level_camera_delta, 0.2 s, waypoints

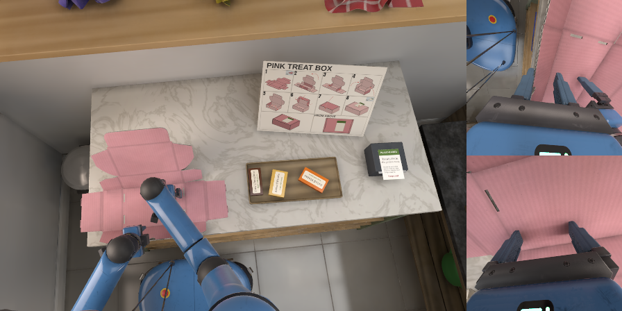R -256 1276 261, -1 99 11, -100 0 -8, 94. L -322 1234 111, 1 96 26, -12 -26 96, 41. Base. Camera 1292, 0 95 31, 100 0 0

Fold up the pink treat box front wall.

R502514497499499500500 L480487526508499489499 B500500500
